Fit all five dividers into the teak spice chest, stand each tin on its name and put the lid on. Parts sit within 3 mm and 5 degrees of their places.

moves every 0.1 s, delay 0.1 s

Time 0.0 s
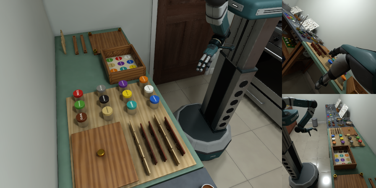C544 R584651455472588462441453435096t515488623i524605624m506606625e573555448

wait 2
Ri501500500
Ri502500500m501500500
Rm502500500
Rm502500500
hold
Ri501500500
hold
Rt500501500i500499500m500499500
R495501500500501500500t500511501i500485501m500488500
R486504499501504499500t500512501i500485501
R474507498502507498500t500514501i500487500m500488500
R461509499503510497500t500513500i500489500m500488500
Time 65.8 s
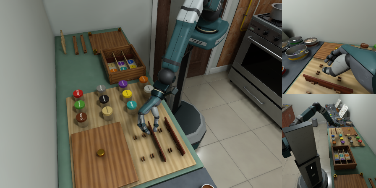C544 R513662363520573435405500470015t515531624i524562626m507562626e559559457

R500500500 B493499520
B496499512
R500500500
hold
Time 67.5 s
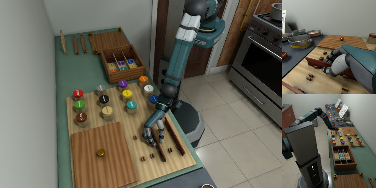C544 R518681362522573436406500467010t515534624i524559626m507559626e557573453

Rt500505500i500493499m500494499
Rt500503500m500494500
Rt500504499i499498499m500499500
R500499500
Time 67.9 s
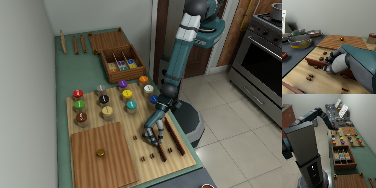C544 R518681362522573436406500467002t515536625i525553626m507553626e557573453

R500492500t501505498
R500483500t501504498m499500499
R500472501
R500463501
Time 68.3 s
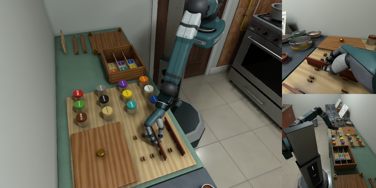C544 R518676362522573436406500467002t515537624i524554626m506554625e558567454

R497458505500501499500
R493459511500502499500
R484473524500504500500
R476489536500506500500
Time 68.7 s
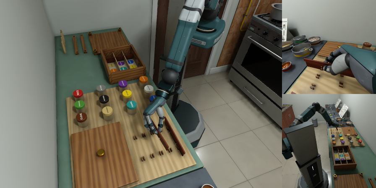C544 R515658366521573435405500469002t515537624i524554626m506555625e559554462

R473498540500507500500
R473500541500508500500
R472500542500508500500
R472500542500508500500t500502499m500498499
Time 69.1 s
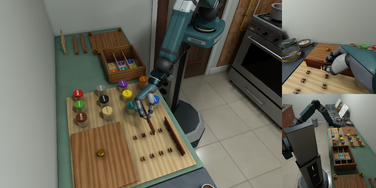C544 R503657383513573433402500480002t515537624i524554626m506555625e554549469

R471500542500508500500
R471501541500509500500
R473500539500508500500
R475500536501507500500
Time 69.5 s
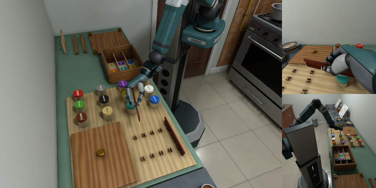C544 R491657401504573431400500493002t515536624i524554625m506554625e548546476

R481500529501506500500
R487500519500504500500
R493500510
hold
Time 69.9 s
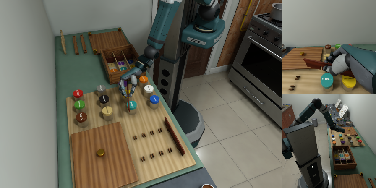C544 R483657412499573432400500501002t515536624i524553625m506554625e546545480

hold
R500500500500500500500
hold
B503500496
B507500489
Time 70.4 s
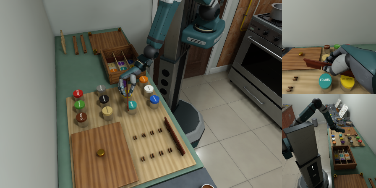C544 R483657413499573432400500502002t515536624i524553625m506554625e546545480

B512500482
B517500474
R500500500 B522499467
R500500501 B526499460
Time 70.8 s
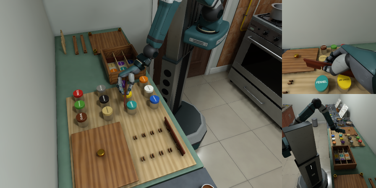C544 R479657417493573432400500510002t515536624i524553625m506554625e548546479

B530499455
B534499449
R499500500 B538498442
B542498436
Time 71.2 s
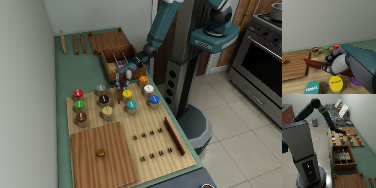C544 R474657426482573434403500526002t515536624i524553625m506554625e551546476

B544497432
B547497427
B549497425
R500500500 B550496423
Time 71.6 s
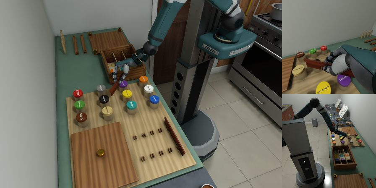C544 R469657439468573439411500546002t515536624i524553625m506554625e556546471

B552496418
B553496419
B553496420
B552496419
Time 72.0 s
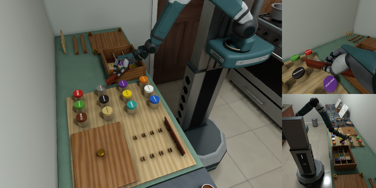C544 R467657456454573450426500567002t515536624i524553625m506554625e559546465

B551496421
B550496423
B549496426
B547496428
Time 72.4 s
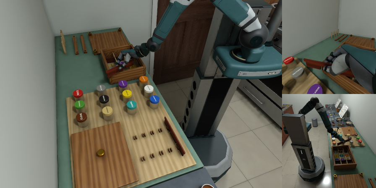C544 R469657472443573462444500583002t515536624i524553625m506554625e561546459

B544497433
R500500501 B541497438
B538497442
B534497448
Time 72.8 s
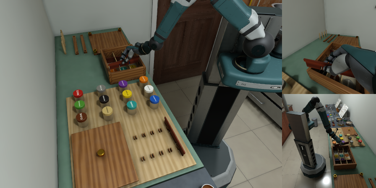C544 R474657484437573474462500592002t515536624i524553625m506554625e561546453

R500500500 B530498456
B526498462
R500500500 B521498469
B516499476
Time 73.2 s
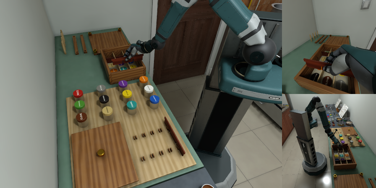C544 R478657491434573483474500597002t515536624i524553625m506554625e561546449

B512499484
R500500500 B507499490
hold
hold
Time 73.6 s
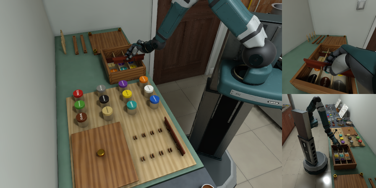C544 R479657492434573484477500597002t515536624i524553625m506554625e560546448

hold
hold
hold
hold
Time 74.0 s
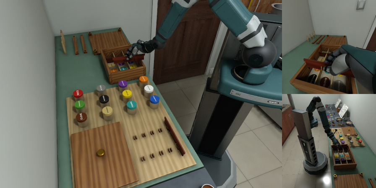C544 R479657492434573484477500597002t515536624i524553625m506554625e560546448

hold
hold
hold
R496500506501500500500
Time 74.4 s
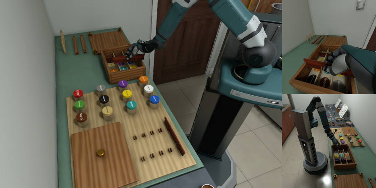C544 R479657493433573485477500597002t515536624i524553625m506554625e560546448

R491500513
R484500520502500499500
R480500527503500499500
R479499530503500499500
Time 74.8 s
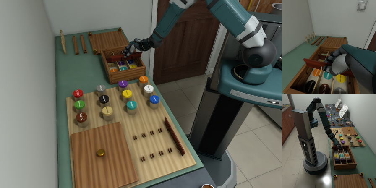C544 R473658501434574487477497597002t515536624i524553625m506554625e558550451

R480499529503500499500
R484499522503500500500
R490500515502500500500
R496500508
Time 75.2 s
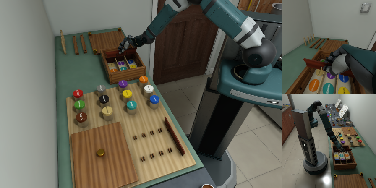C544 R465658511435575489476494597002t515536624i524553625m506554625e556556454

hold
hold
hold
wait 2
R500505500501500500500
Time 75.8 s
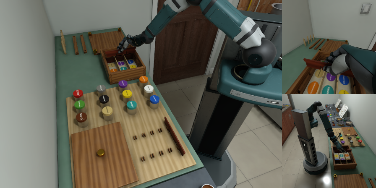C544 R465657512435575489476494597002t515536624i524553625m506554625e556557455

R500511500
R500518500
R500521500501500501500
R500518500
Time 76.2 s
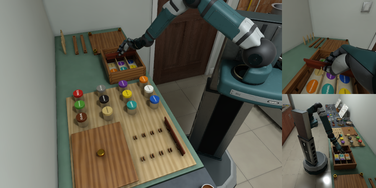C544 R465665512435575490476492597002t515536624i524553625m506554625e554562456

R500512500
R501507500
hold
hold
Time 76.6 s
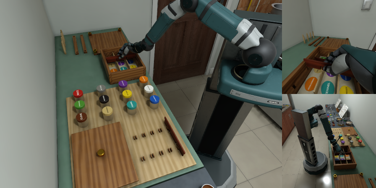C544 R465668512434575490476492597002t515536624i524553625m506554625e553564457

hold
R500500500
R500501500
R500504500
R500507500
R500509500
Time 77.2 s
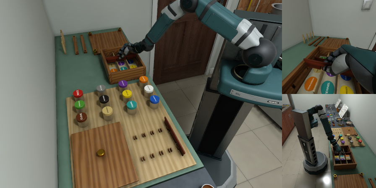C544 R465669512434575490476492597002t515536624i524553625m506554625e552566457

R500511500
R501511500
R501511500
R500508500
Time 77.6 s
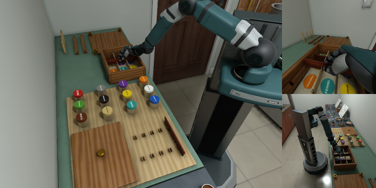C544 R465674512434575490476492597002t515536624i524553625m506554625e551569458

R500506500
R500503501
R500502501
R500502499
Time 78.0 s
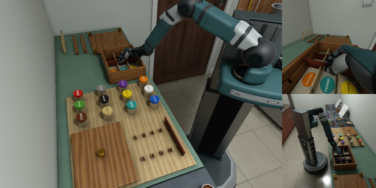C544 R465676512434575490476492597002t515536624i524553625m506554625e551571459

R501501498
R501501499
R500501501
R500502501
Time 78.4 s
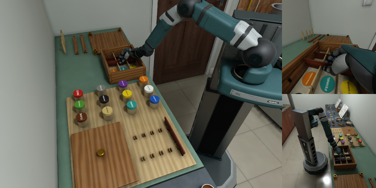C544 R465677512434575490476492597002t515536624i524553625m506554625e551571459

hold
hold
hold
R500503500
R499506500
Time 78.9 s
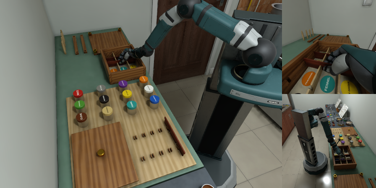C544 R465678512434575490476492597002t515536624i524553625m506554625e550572459

R499507500
R500505500
R500503500
Rt500502500
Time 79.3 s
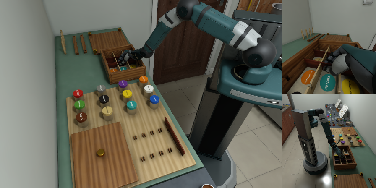C544 R465680512434575490476492597002t515536624i524553625m506554625e550574459

Rt500501500i500499500m500499500
Rt500499500i500501500m500501500
Rt500497500i500504500m500504500
Rt500496500i500505500m500505500
hold
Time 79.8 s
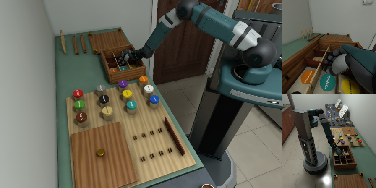C544 R465681512434575490476492597008t515534624i524556625m506557625e550574459

Rt500499500i500505500m500504500
Ri500504500
hold
hold
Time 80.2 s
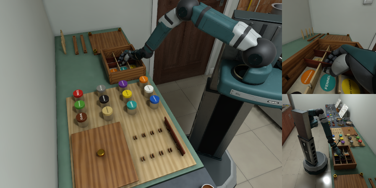C544 R465681512434575490476492597014t515532624i524562625m506562625e550574459

Rm500501501
hold
Rt500499500
R500499500
R501491500
R501480500
R500466500
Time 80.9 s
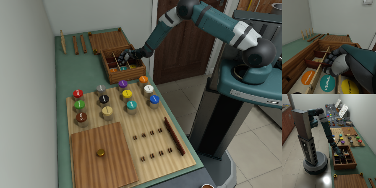C544 R465676512434575490476492597015t515531624i524562625m506562626e551571459

R499459496
R496466481499497499500
R493479464499495499500
R491490453499493500500
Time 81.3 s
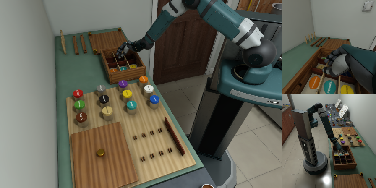C544 R464662504435575487472493596015t515531624i524562625m506562626e553558453

R490498449499493500500
R490500448499492500500
R490500447499492500500
R490500447499492500500
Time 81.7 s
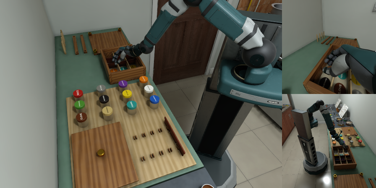C544 R461662484437575480463494593015t515531624i524562625m506562626e552555446

R490500447499492500500
R489500447499492500500
R490501447498492500500
R490500447498492500500
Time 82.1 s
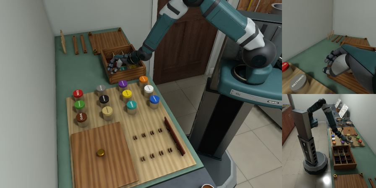C544 R457662459440574470451495587015t515531624i524562625m506562626e548552435

R490500447499491500500
R490500447499491500500
R490500447499491500500
R490500447499491500500
